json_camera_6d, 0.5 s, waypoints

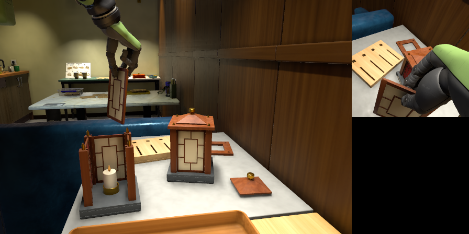R -155 -120 671, -24 89 38, 78 -6 63, 0, tips 15 38 124, 24 53 125, 6 53 125, -10 43 56. Base. Camera 402, 0 -97 -25
{"arm": {"position": [-0.155, -0.120, 0.671], "rotation": [-0.581, -0.450, 0.678, 0.776, -0.056, 0.628], "gripper": 0.000, "thumb": [0.015, 0.038, 0.124], "index": [0.024, 0.053, 0.125], "middle": [0.006, 0.053, 0.125], "ring": [-0.010, 0.043, 0.056]}, "base": [0.000, 0.000, 0.000]}

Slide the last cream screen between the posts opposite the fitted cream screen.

{"arm": {"position": [-0.166, -0.120, 0.615], "rotation": [-0.909, -0.340, 0.241, 0.311, -0.171, 0.935], "gripper": 0.000, "thumb": [0.016, 0.054, 0.118], "index": [0.021, 0.043, 0.121], "middle": [0.006, 0.047, 0.122], "ring": [-0.010, 0.043, 0.056]}, "base": [0.000, 0.000, 0.000]}
